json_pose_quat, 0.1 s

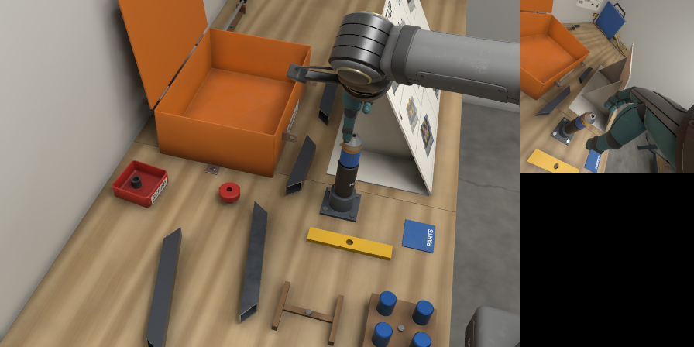R 413 -213 1080, 0 0 -100, -14 -99 0, 60, tips 12 3 105, 20 76 105, 5 75 105. Base. Camera 388 436 1608, 17 -68 -71, -96 -27 3
{"arm": {"position": [0.413, -0.213, 1.080], "rotation": [0.000, -0.997, 0.072, -0.002], "gripper": 0.060, "thumb": [0.012, 0.003, 0.105], "index": [0.020, 0.076, 0.105], "middle": [0.005, 0.075, 0.105]}, "base": [0.000, 0.000, 0.000]}

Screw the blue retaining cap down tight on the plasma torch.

{"arm": {"position": [0.415, -0.201, 1.092], "rotation": [0.001, -0.997, 0.072, -0.001], "gripper": 0.061, "middle": [0.005, 0.076, 0.105]}}
